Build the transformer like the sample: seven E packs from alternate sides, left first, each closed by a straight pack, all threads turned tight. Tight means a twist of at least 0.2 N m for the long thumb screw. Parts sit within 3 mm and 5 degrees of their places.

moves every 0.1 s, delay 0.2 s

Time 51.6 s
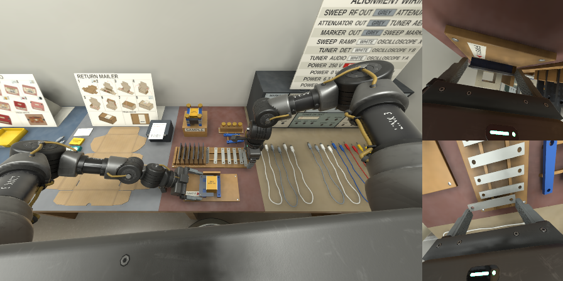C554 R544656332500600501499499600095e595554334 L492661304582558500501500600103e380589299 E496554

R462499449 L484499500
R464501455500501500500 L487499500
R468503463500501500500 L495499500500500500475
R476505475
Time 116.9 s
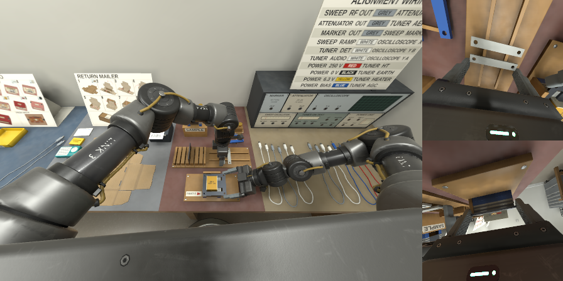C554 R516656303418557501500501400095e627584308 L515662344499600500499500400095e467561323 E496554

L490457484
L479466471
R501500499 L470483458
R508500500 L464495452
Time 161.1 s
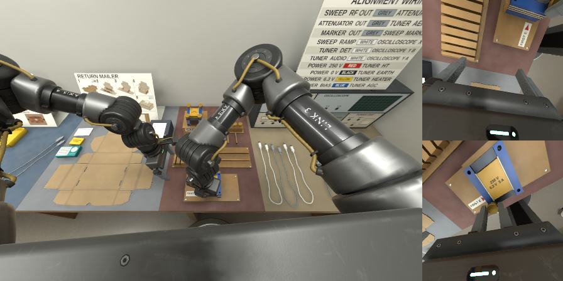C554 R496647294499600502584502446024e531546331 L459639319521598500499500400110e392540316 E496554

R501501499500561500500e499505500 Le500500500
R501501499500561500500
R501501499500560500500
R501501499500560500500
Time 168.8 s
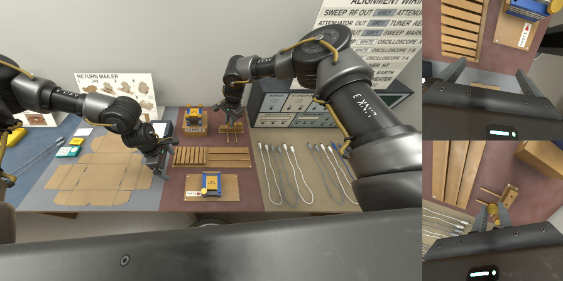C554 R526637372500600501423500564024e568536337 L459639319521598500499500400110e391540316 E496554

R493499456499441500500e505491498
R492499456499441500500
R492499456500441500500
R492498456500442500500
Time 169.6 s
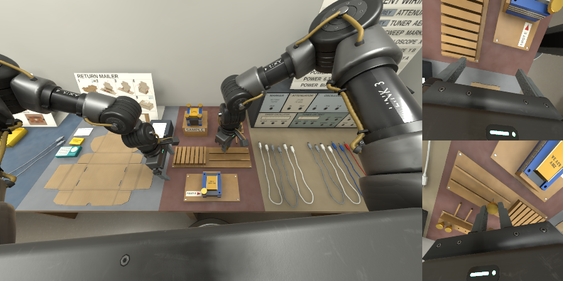C554 R519636335499600501449501414024e564525335 L459639319521598500499500400110e391540316 E496554

R492499456499441500500
R492499457500442500500
R492499457500442500500
R492499458500444500500
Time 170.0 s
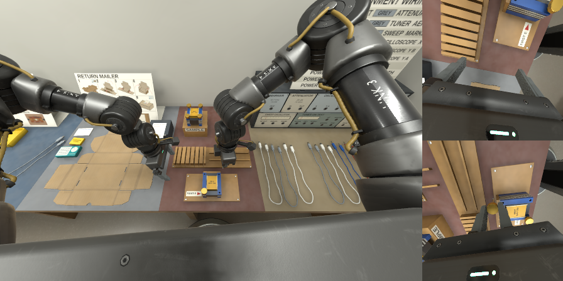C554 R516636316500600500533500405024e556525334 L459639319521598500499500400110e391540316 E496554

R493499462499450500500e469499493
R495499468500458500500
R496499477500469500500
R498500485500479500500
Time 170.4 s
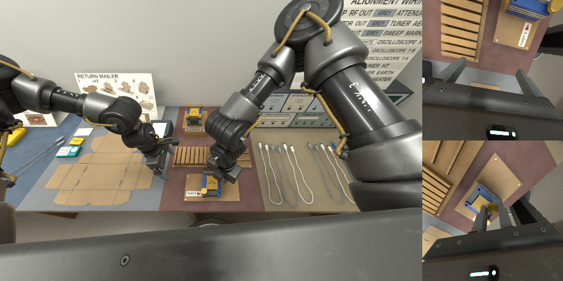C554 R513636300500600500590501456024e543525332 L459639319521598500499500400110e392540316 E496554

R499500492499489499500
R500500497499496500500
R500499500500499500500
R500500500
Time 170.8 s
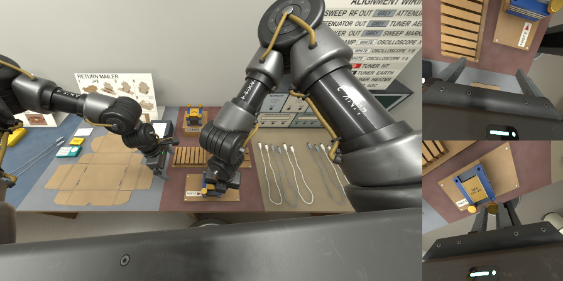C554 R512636294500600500598500481024e540526331 L459640319521598500499500400110e391540316 E496554

hold
hold
R499502500501500500500
R499505499
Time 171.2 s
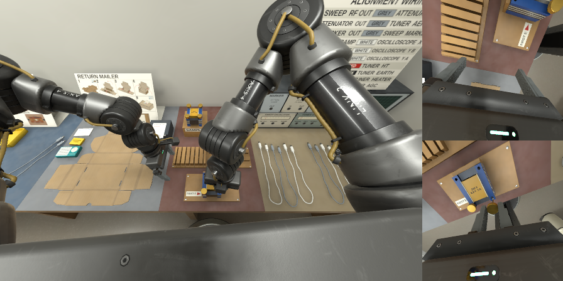C554 R512636294500600500598500482024e539526331 L459640319521598500499500400110e391540316 E496554

R500506499
R500506500500498500500
R500508501500487500500
R501510500500474500500
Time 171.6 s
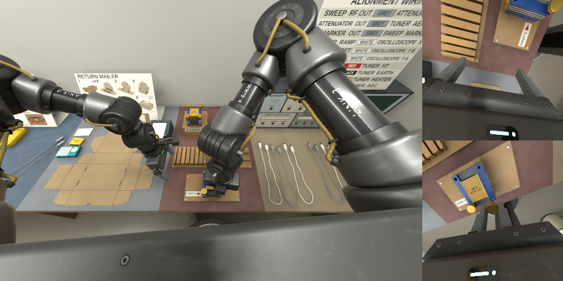C554 R511638294500600501598500482024e538528331 L459640319521598500499500400110e392540316 E496554

R501512500501467500500e504520506
R500513500500465500500e506525506
R500513501500463500500
R500512501500465500500
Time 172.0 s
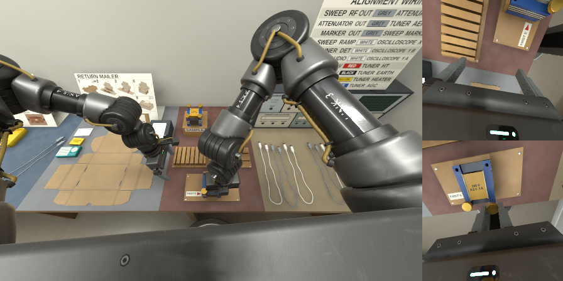C554 R511642294499600501598500520024e540536333 L459639319521598500499500400110e392540316 E496554

R500509500500478500500
R500506499
R500503499500503500500
R500501500500511500500
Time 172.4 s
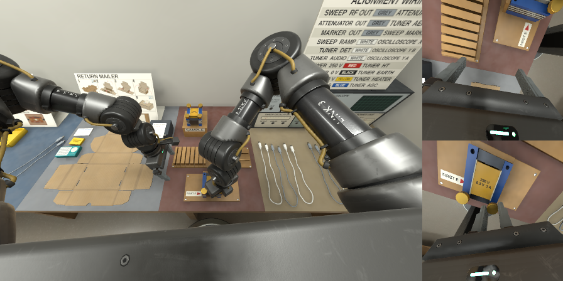C554 R511647294499600500582500557024e540541334 L459639319521598500499500400110e391540316 E496554

R500501500500530500500
R500501500500548500500
R500501500500558500500e497500499
R500501500500561500500
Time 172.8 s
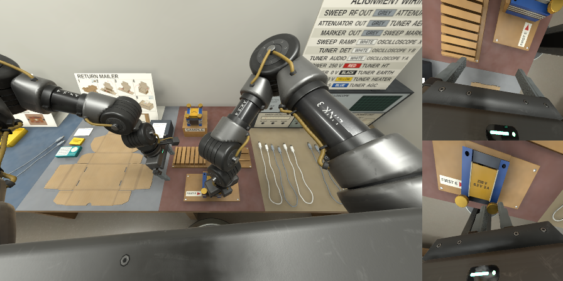C554 R511647294500600501595500530024e540542334 L459639319521598500499500400110e391540316 E496554

R500501500500561500500
R500501500500560500500e496500498
R500501499500561500500
R500501499500561500500
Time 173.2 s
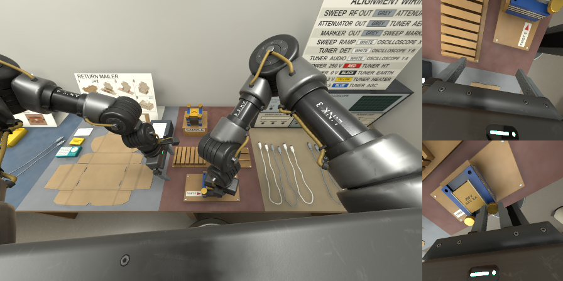C554 R511647294500600501585500447024e540541334 L459639319521598500499500400110e391540316 E496554

R500501499500560500500
R500501499500561500500e499500500
R500501499500561500500
R500501499500560500500
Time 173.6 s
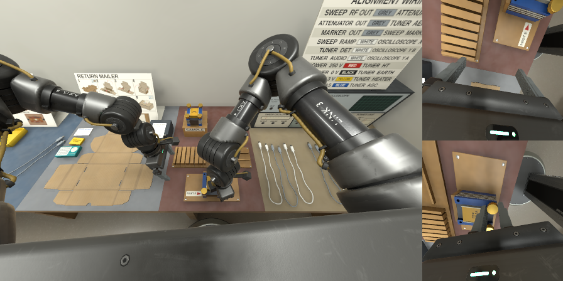C554 R512647294501600501514500401024e540541334 L459639319521598500499500400110e391540316 E496554

R500501499500560500500
R500501500500561500500e501502500
R500501500500560500500
R500501500500560500500
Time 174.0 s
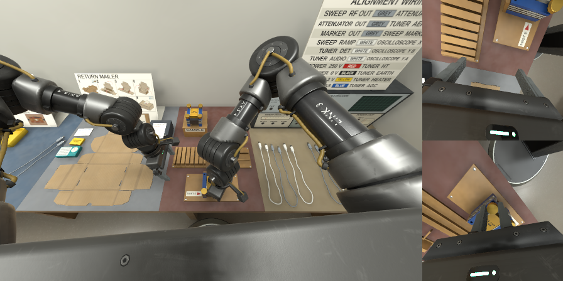C554 R511647294501600500433500426024e540542334 L459640319521598500499500400110e391540316 E496554

R500501500500560500500e502501501
R500501500500559500500
R500501500500560500500
R500501500500560500500e499502499
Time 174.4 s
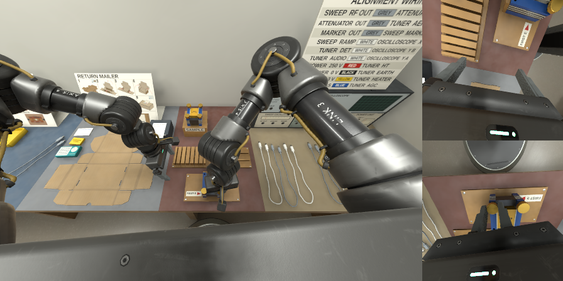C554 R511647294500600499400500504024e541543334 L459640319521598500499500400110e391540316 E496554

R500501500500560500500
R500501500500559500500
R500501500500559500500e500502500
R500501500500560500500
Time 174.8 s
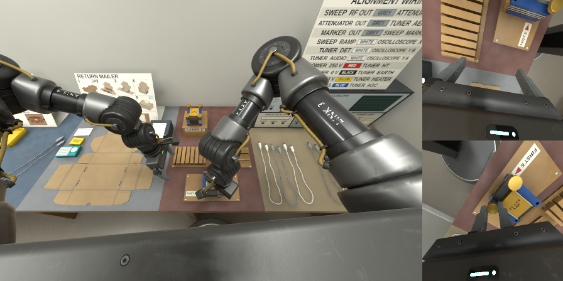C554 R511647294500600499439500579024e542543335 L459639319521598500499500400110e391540316 E496554

R500501500500559500500
R500501500500556500500e499500500
R500501500500536500500
hold
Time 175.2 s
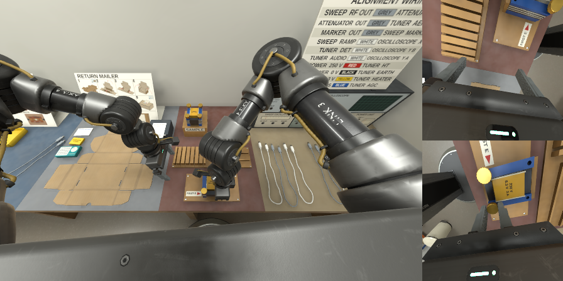C554 R511647294499600500521500598024e542543334 L459639319521598500499500400110e391540316 E496554

hold
hold
R500501500500500500516
hold
hold
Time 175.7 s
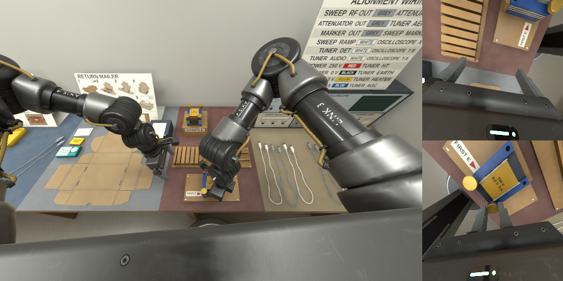C554 R511647294499600500541500591024e542543334 L459639319521598500499500400110e391540316 E496554

hold
hold
hold
R501495501500497500500
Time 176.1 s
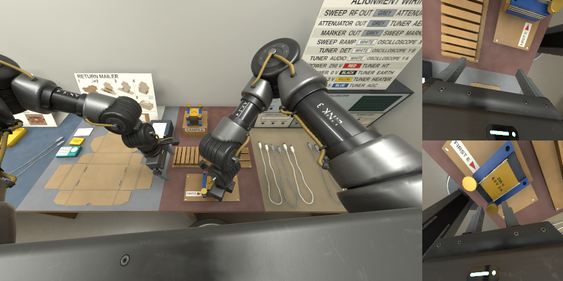C554 R511648294499600500542500591040e542543334 L459639319521598500499500400110e391540316 E496554

R502486505500493500500
R504485517500482500500
R508491532501467500500
R512497543501455500500
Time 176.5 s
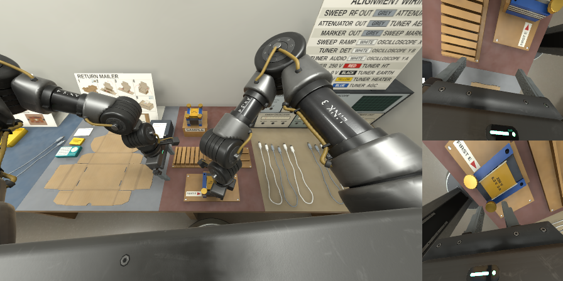C554 R512643297499600500529500596040e546539335 L459639319521598500499500400110e392540316 E496554

R514500549500450500500e540491504
R514501550500448500500e536491502
R513501549501448500500e527492500
R512501548501447500500e523493500
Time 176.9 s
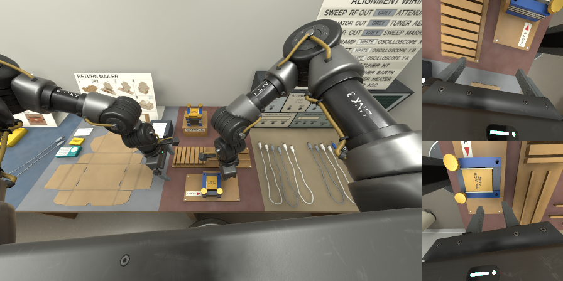C554 R517643316499600500462500592040e561535336 L459639319521598500499500400110e391540316 E496554

R513501549501447500500e517493499
R514502550501446500500e512493499
R514502552501445500500e506492498
R514502552501444500500e500492498
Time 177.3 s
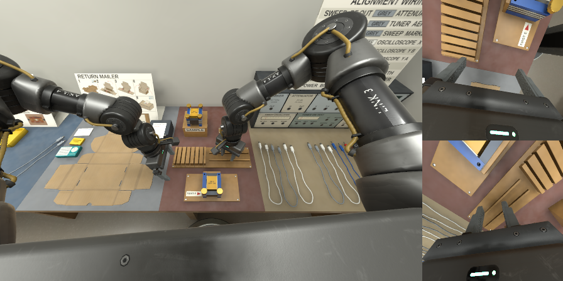C554 R523644337499600500408500539040e569533336 L459640319521598500499500400110e391540316 E496554

R514502553501442500500
R514501554501441500500
R514501555501441500500
R515501555501442500500
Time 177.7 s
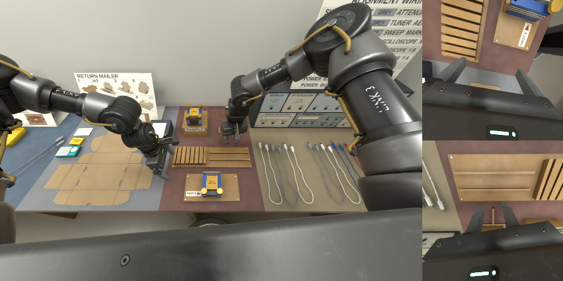C554 R529644360499600500409499458040e568530336 L459639319521598500499500400110e391540316 E496554

R514502552501445500500
R512502546501451500500
R510502538501459500500
R508501528501469500500
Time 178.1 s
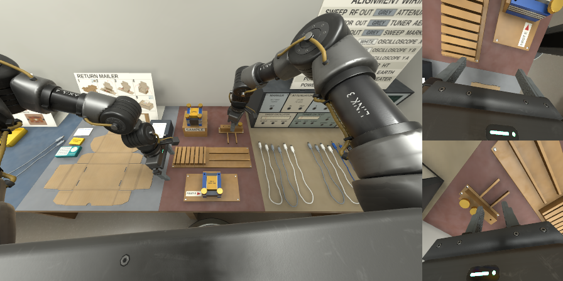C554 R535645382499600500466500406040e562536337 L459639319521598500499500400110e392540316 E496554

R505501518501479500500
R503500508501489499500
R501500503
hold
